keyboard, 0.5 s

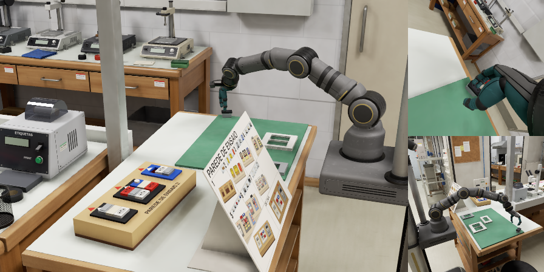R 77 723 2094, 0 100 0, -14 0 99, 37, tips 12 14 104, 17 64 105, 4 64 105. Base. Camera 793, 0 38 93, 100 0 0

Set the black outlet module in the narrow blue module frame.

> d10 f4 w24 e2
